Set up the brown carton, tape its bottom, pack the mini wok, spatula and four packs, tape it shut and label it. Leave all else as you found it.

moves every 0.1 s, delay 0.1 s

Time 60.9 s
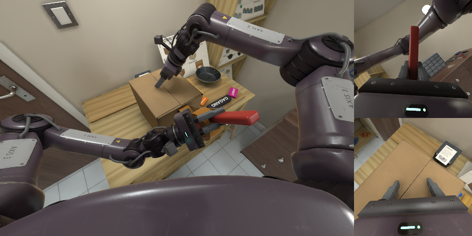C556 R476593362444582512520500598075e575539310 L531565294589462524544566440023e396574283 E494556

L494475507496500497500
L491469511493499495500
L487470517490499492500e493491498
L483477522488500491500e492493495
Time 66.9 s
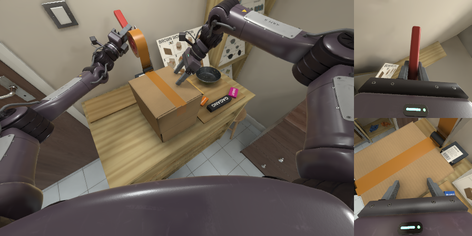C556 R496593366441580493488500599075e581537307 L440561418544473585530415457022e395569283 E494556

L502509495498500498500
L502514499
L503517500497500498500
L502517500497500498500
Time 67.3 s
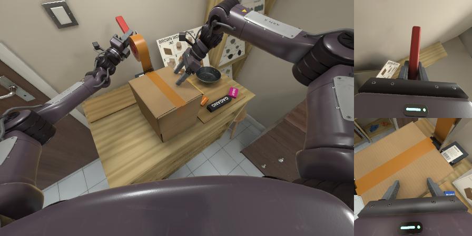C556 R496593366441580493488500599075e581537307 L440566417544473586530414458022e396571282 E494556

L502517500e507503503
L501517500497500498500
L502515500
L501516500497501498500
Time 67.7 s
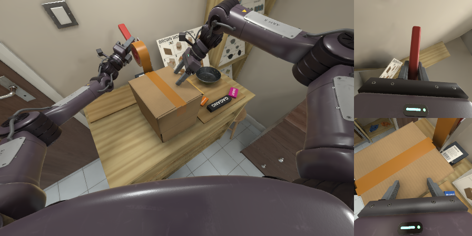C556 R496593366441580493488500599075e581537307 L440573418543474586529413460022e398574283 E494556

L500512502498501498500
L498506504500500500500
L498492503505499504500
L499481501508500505500
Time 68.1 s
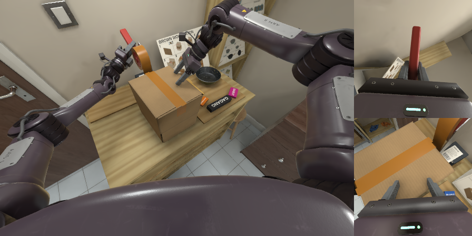C556 R496593366441580493488500599075e581537307 L439578419544474586530414459022e401576284 E494556

L500485500505500503500
hold
hold
hold
hold
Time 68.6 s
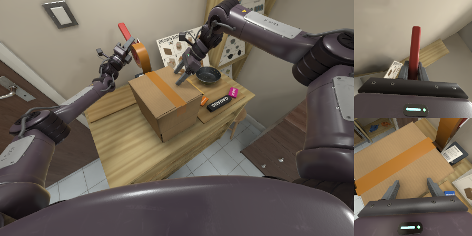C556 R496593366441580493488500599075e581537307 L439573419545470584534418453022e402575285 E494556

hold
L500499500
hold
L500499499
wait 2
L489481494
L478463488499501500500
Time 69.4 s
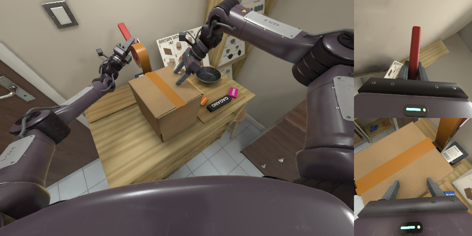C556 R496593366441580493488500599075e581537307 L439573419545470584534418453022e402575285 E494556

L474456485e473477487
L474459485500501501500e477477487
L474465484500502506500
R501506499 L475477484499504512500
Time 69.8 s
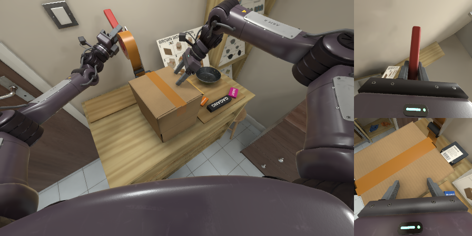C556 R496593366441580493488500599075e581537307 L428557414546471584534419453022e390566279 E494556

L482504486499506519500
L490530489499507525500
L493542491499507528500
L494542491498508529500
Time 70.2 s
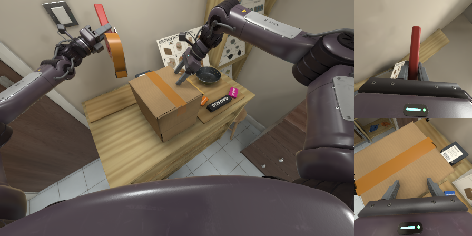C556 R496593366441580493488500599075e581537307 L419561407561490578555434449022e383557273 E494556

L494543490498508528500
L493543490498508528500
L492544490498507529500e508482510
L491542490498507529500e509481510
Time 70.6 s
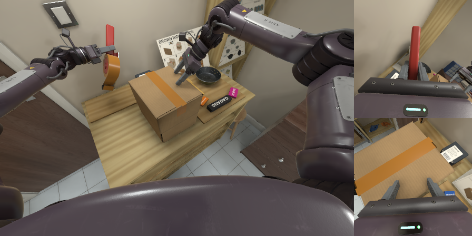C556 R496593366441580493488500599075e581537307 L416578403568517571571459442022e384552275 E494556

L490543489498507529500e510483511
L490543490498507529500e512485512
L489542490498508529500e512490511
L488542490498508529500e511494510
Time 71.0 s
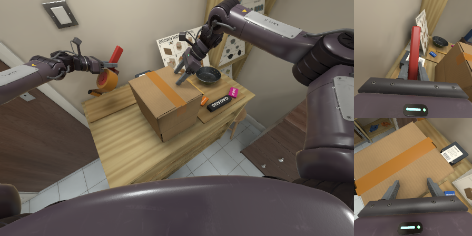C556 R496593366441580493488500599075e581537307 L411598399561547563575492434022e387544278 E494556

L488543489498507529500e511496510
L488542490498507529500e512499511
L488543493498507528500e512507513
Re497502502 L488546496498505525500e515517515
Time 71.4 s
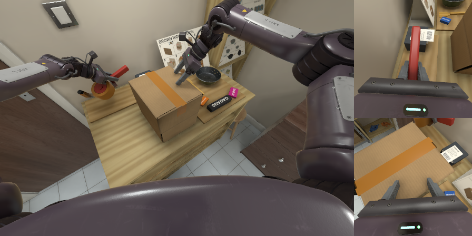C556 R496592366441580493488500599075e581537307 L405617395542572556562522425022e390542281 E494556

Re496502503 L489546503498503515500e520530518
L491544508499501506500
L495536505
L500526501500499502539
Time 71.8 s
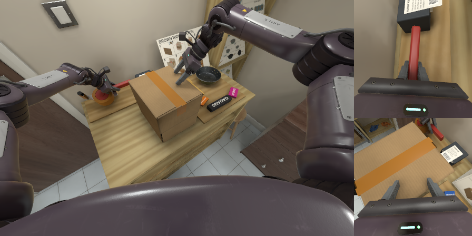C556 R496592366441580493488500599075e581536307 L399638397527581553550535421022e398553287 E494556

L501514499
L502506498
L501507498
L501506499
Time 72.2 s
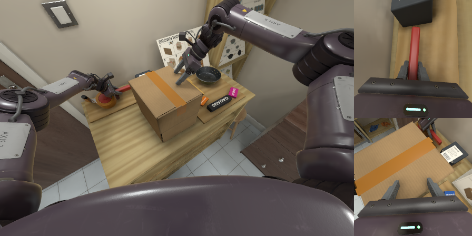C556 R496592366441580493488500599075e581537307 L399646397525581553550536421039e402560290 E494556

L501504498
R501503498500501499535 L500501497
R503489495 L496488489
R507475489500501500500 L492473480
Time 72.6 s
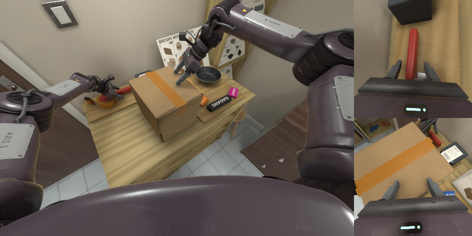C556 R496592366441580493488500599075e581536307 L399647397525581553550536421061e402561289 E494556

R513474476500502503500e526495487 L490465475
R520486465500503506500e541506479 L492464475e476479479
R524495462500503507500 L496459484
R525499463499503506500 L501455495
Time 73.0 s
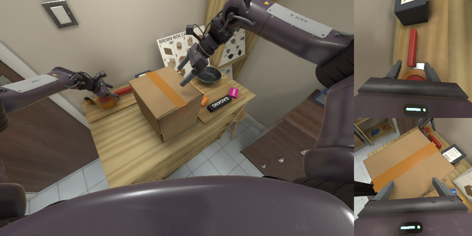C556 R503584355436577496492499600110e599538297 L395632387525581553551536422061e386546277 E494556

R524500464499503506500 L505455496499502499500
R521500467499502506500 L508459489498504497540
R512500478499501504500 L515472475496508495540
L524487462494512493540
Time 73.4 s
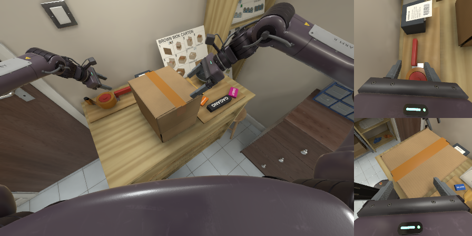C556 R512584341430572498496499600110e611543285 L396615384528581552549534420061e383539273 E494556

R499500499 L526497458493514491540e492493487
L527502458493515490540
L529503456493515491540
L529502455493515491528
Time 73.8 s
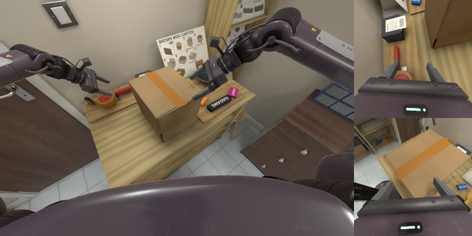C556 R512584340429571498496500600110e613544284 L408612368547580536535521409082e379536266 E494556

L529501455493515491500
L528501455493514491500
L527501455492514491500
L525501458493514491500
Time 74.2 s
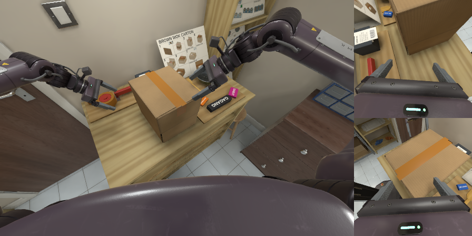C556 R512584339429571497496500600110e612544284 L420613348563576516516508402110e375537260 E494556

L516501474496509494500
L506501491
hold
hold
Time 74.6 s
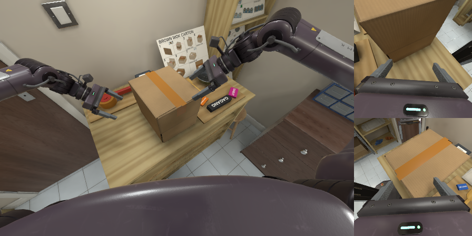C556 R512584340429571498496500600110e612544284 L427614337571571503503500400110e374538259 E494556

L500499499
R501494498e499494501 L500494499e501498504
R501486498e499486501 L500486499e501490504
R500479499e498480502 L501479498e502481504
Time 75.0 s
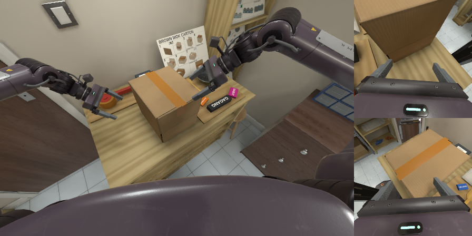C556 R513584339429571497496500600110e612544284 L427614337571571502503500400110e374539259 E494556

R500476499e498478502 L501475498e502478503
R501476498e498480502 L500476499e502480503
R501479498e498482502 L500480499e502482504
R500482499e498482502 L501482499e502482505
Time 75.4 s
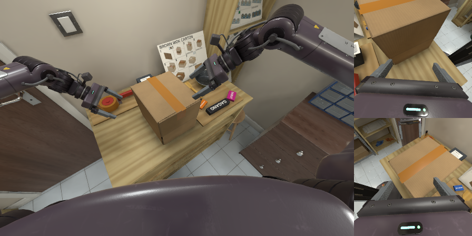C556 R513582339429571498496500600110e612543284 L427612337571571502503500400110e374538258 E494556

R500488500e499483502 L501487499e502483506
R500495499
hold
hold
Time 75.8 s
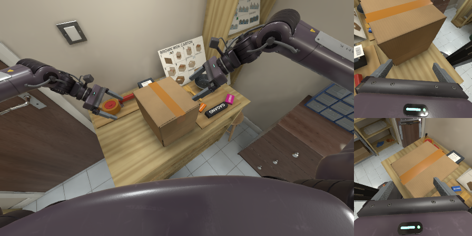C556 R512585340429571497496500600110e612544284 L427615337571571502503500400110e374540259 E494556

hold
hold
B500499501
B501494506
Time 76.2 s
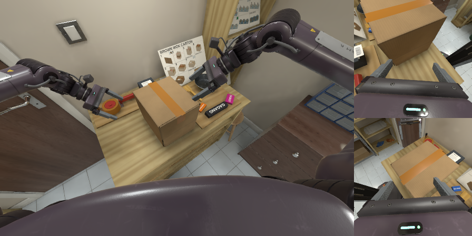C556 R512585339429571497496500600110e612544284 L427614337571571502503500400110e374539259 E494556

B503485514
B506475522
B508467530
B509459537
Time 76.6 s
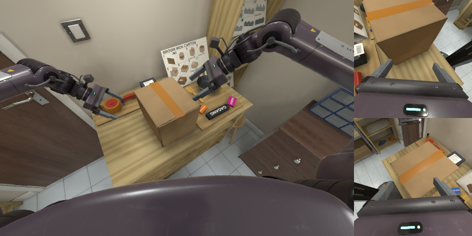C556 R513584340430571498496500600110e613544283 L428614337571571503503500400110e375539260 E494556

B511453543
B513448548
B514443552
B515441555
